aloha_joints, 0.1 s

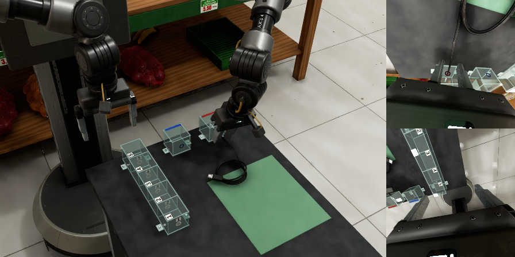R joints 120 -2 -113 102 -60 25 -165, 457 3 187, 0 0 -100, 0 -100 0, 110. L joints 99 43 -122 98 -64 22 145, 464 318 32, -27 -18 -95, 5 -98 17, 31. Torso joints 694. Camera 1244 -158 909, -66 32 -68, 43 90 1
[1.727, 0.747, -2.130, 1.705, -1.121, 0.382, 2.528, 0.28, 2.099, -0.034, -1.977, 1.785, -1.045, 0.430, -2.888, 1.00, 0.694]

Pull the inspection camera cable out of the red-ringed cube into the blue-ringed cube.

[1.729, 0.745, -2.132, 1.703, -1.124, 0.385, 2.519, 0.00, 2.100, -0.035, -1.977, 1.784, -1.045, 0.431, -2.888, 1.00, 0.694]
